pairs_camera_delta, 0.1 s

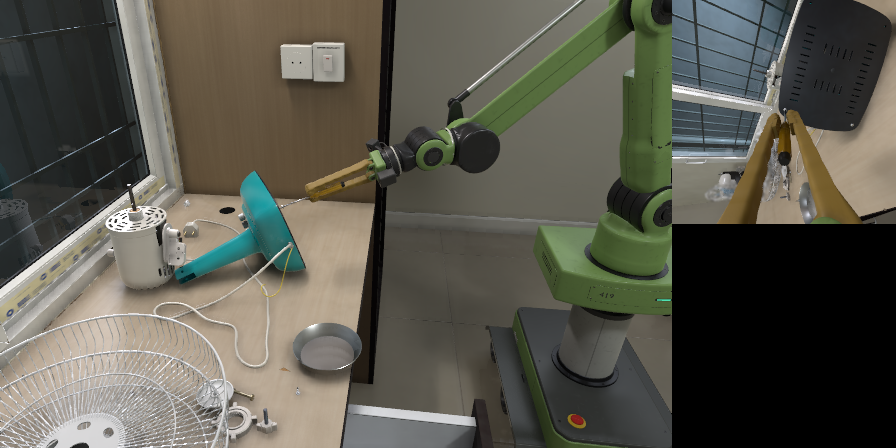R -46 -69 1005, -93 36 -1, 18 50 85, 9. Camera 606, 0 -89 -46

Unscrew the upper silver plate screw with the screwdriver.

position x=-3 y=+1 z=-3 rotation rx=+24.0 ry=-9.4 rz=+0.8 grip=-9
